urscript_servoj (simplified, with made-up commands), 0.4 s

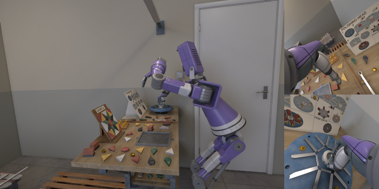R joints 97 96 -73 125 53 -73 76, 426 -444 88, 0 1 -100, 77 -63 -1, 5, tips 18 32 107, 18 60 108, 6 45 63, -10 42 56. L joints 134 4 -62 92 66 -115 77, 478 -79 343, 0 0 -100, -100 0 0, 96, tips 15 12 123, 21 -106 124, 4 -106 125, -13 -107 122. Torso joints 392. Base. Camera 228 1347 480, 22 -96 -15, -98 -21 -5
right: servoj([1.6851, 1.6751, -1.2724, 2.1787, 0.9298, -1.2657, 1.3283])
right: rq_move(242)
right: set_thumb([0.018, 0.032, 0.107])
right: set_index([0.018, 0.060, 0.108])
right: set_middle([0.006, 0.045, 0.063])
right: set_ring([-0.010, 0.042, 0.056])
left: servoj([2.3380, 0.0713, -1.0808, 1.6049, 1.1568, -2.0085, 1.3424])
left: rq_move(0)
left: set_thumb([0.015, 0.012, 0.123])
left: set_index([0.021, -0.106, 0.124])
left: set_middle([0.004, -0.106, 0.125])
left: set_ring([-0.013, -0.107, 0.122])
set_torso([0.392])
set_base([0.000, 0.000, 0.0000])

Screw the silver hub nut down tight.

right: servoj([1.7867, 1.3823, -1.3189, 2.0482, 0.9543, -1.9053, 2.0746])
right: rq_move(255)
right: set_thumb([0.018, 0.042, 0.102])
right: set_index([0.021, 0.048, 0.102])
right: set_ring([-0.010, 0.043, 0.056])
left: servoj([2.3356, 0.0718, -1.0818, 1.6063, 1.1562, -2.0073, 1.3434])
set_base([0.000, 0.000, 0.0001])
